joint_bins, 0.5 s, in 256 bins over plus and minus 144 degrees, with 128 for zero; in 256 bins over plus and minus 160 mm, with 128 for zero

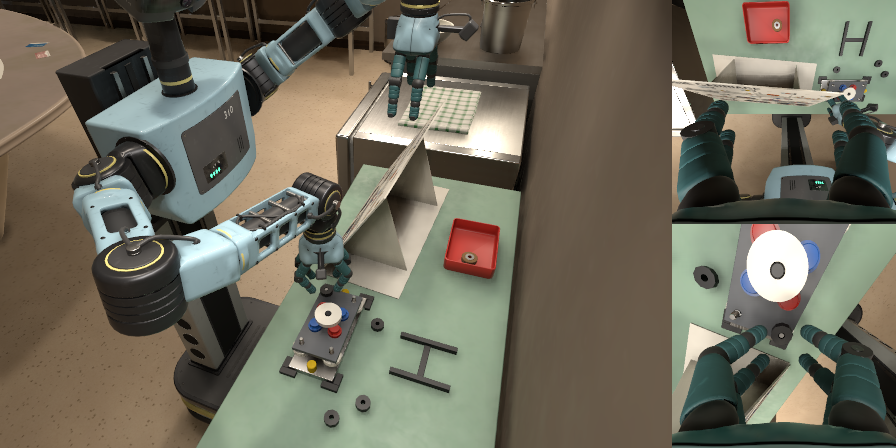R joints 101 42 -105 121 94 -78 -128, 383 -110 79, -2 3 -100, -91 -41 0, 34, tips 18 -25 131, 19 25 131, -19 25 131, -19 -25 131. L joints 126 14 -91 57 -63 115 -41, 491 88 402, 0 0 -100, 0 -100 0, 112, tips 19 66 131, 19 -66 131, -19 -66 131, -19 66 131. Torso joints 654. Base. Camera 640 -609 729, -30 68 -67, 93 37 -5

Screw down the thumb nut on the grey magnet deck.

127 127 128 127 129 128 104 76 128 128 128 128 128 128 128 128 128 128 128 128 128 128 128 127 128 128 128 255 128 128 128 128 128 128 128 128 128 128 128 128 126 128 128 128
